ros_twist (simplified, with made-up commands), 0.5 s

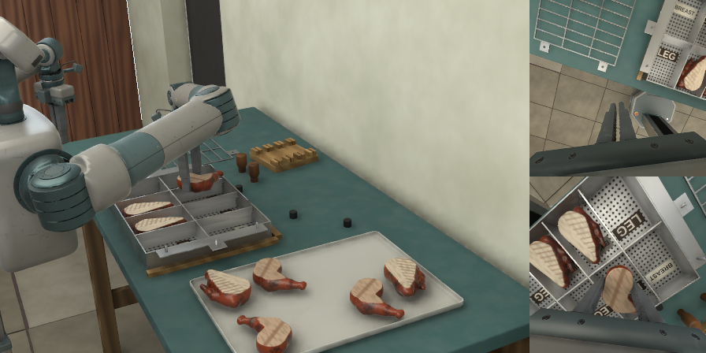R 557 220 85, 0 0 -100, 80 59 0, 59. L 292 511 198, 0 0 -100, 32 -95 0, 7. Base. Camera -249 -1512 929, 47 78 -40, 84 -54 -5

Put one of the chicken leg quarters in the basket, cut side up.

right_twist: {linear: {x: -0.001, y: 0.000, z: -0.037}, angular: {x: 0.00, y: 0.00, z: 0.00}}
right_gripper: {position: 0.051}
left_twist: {linear: {x: 0.000, y: 0.001, z: 0.000}, angular: {x: 0.00, y: 0.00, z: 0.00}}
left_gripper: {position: 0.008}
cmd_vel: {linear: {x: 0.000, y: 0.000}, angular: {z: 0.000}}
